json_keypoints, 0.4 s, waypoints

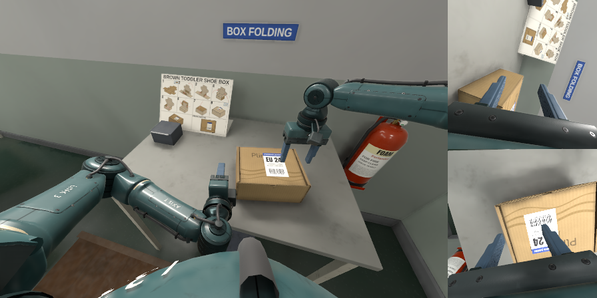R 502 -163 172, -5 0 -100, -9 100 0, 70. L 428 68 133, 96 9 -25, 25 2 97, 61. Base. Head 9 41. Camera 112 13 527, 74 11 -66, 15 -99 0
{"right": {"points": [507.7, -163.2, 291.8, 506.2, -207.9, 171.8, 497.7, -118.8, 172.1]}, "left": {"points": [312.0, 57.2, 163.5, 437.8, 69.2, 172.5, 417.5, 67.3, 94.3]}, "base": [0.0, 0.0, 0.000], "head": [0.151, 0.720]}

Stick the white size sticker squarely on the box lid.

{"right": {"points": [514.6, -240.8, 308.1, 512.6, -285.1, 188.0, 504.1, -196.0, 188.6]}, "left": {"points": [312.1, 56.1, 161.7, 438.7, 69.0, 176.3, 417.4, 66.8, 89.6]}, "base": [0.1, -0.1, 0.000]}
